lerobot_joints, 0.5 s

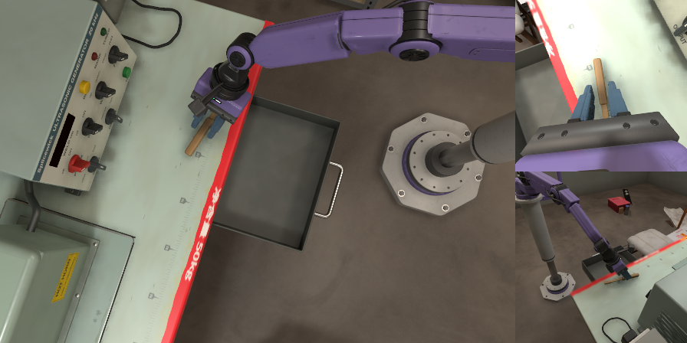R joints -9 -3 89 35 41 41 87, 705 242 148, 26 49 -83, 96 -25 14, 28. Camera 543 398 1056, 4 -11 -99, -95 -30 0
{"j1.pos": -9.4, "j2.pos": -2.9, "j3.pos": 89.3, "j4.pos": 34.5, "j5.pos": 41.0, "j6.pos": 40.8, "j7.pos": 86.7, "grip.pos": 29}

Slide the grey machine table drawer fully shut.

{"j1.pos": -4.9, "j2.pos": -14.0, "j3.pos": 69.2, "j4.pos": 70.2, "j5.pos": 39.9, "j6.pos": 21.1, "j7.pos": 92.0, "grip.pos": 21}
